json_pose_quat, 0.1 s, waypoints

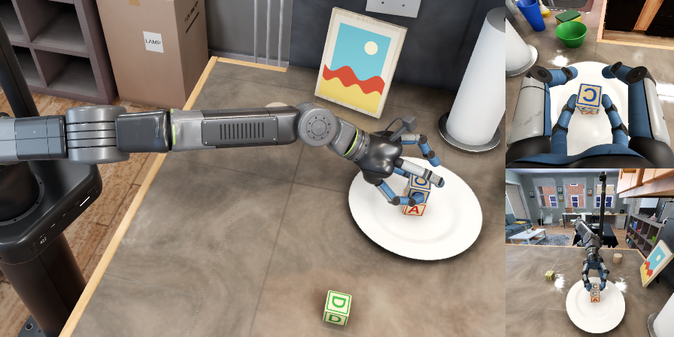R 814 374 93, 80 37 -47, 0 -78 -62, 56, tips 0 -36 147, 36 0 147, 0 36 147, -36 -1 147. Camera 868 -344 824, -35 58 -74, 86 52 0
{"arm": {"position": [0.814, 0.374, 0.093], "rotation": [0.295, -0.844, 0.148, -0.424], "gripper": 0.056, "thumb": [0.000, -0.036, 0.147], "index": [0.036, 0.000, 0.147], "middle": [0.000, 0.036, 0.147], "ring": [-0.036, -0.001, 0.147]}}

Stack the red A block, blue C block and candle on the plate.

{"arm": {"position": [0.814, 0.374, 0.091], "rotation": [0.294, -0.843, 0.151, -0.424], "gripper": 0.041, "index": [0.036, 0.000, 0.146], "middle": [-0.006, 0.027, 0.145], "ring": [-0.026, 0.007, 0.145]}}
